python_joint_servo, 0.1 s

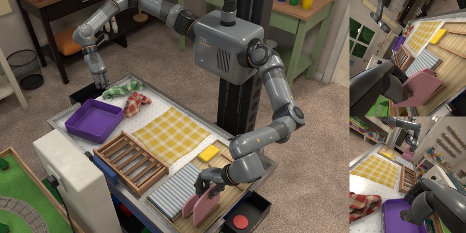R joints 104 94 -114 90 -33 62 107, 540 -298 204, -1 0 -100, 37 93 0, 24, tips 17 26 123, 25 67 125, 6 67 124, -14 67 121. L joints 45 60 -13 72 98 -93 -85, 635 392 145, 30 0 -95, 3 100 1, 2, tips 16 -38 123, 24 -57 125, 6 -57 124, -13 -56 121. Torso joints 512. Base. Camera 1115 751 1070, -50 -52 -69, -70 72 -4
right.servo_j([1.820, 1.637, -1.994, 1.566, -0.572, 1.079, 1.864])
right.gripper.move(0.024)
right.move_thumb(0.017, 0.026, 0.123)
right.move_index(0.025, 0.067, 0.125)
right.move_middle(0.006, 0.067, 0.124)
right.move_ring(-0.014, 0.067, 0.121)
left.servo_j([0.782, 1.047, -0.224, 1.260, 1.703, -1.626, -1.484])
left.gripper.move(0.002)
left.move_thumb(0.016, -0.038, 0.123)
left.move_index(0.024, -0.057, 0.125)
left.move_middle(0.006, -0.057, 0.124)
left.move_ring(-0.013, -0.056, 0.121)
torso.move(0.512)
base.move(0.000, 0.000, 0.000)

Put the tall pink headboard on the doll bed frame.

right.servo_j([1.821, 1.638, -1.994, 1.566, -0.572, 1.080, 1.865])
right.move_index(0.025, 0.066, 0.125)
right.move_middle(0.006, 0.066, 0.124)
left.servo_j([0.824, 1.075, -0.236, 1.260, 1.731, -1.649, -1.455])
left.gripper.move(0.000)
left.move_thumb(0.021, -0.069, 0.108)
left.move_index(0.023, -0.038, 0.117)
left.move_middle(0.006, -0.049, 0.120)
left.move_ring(-0.013, -0.051, 0.120)
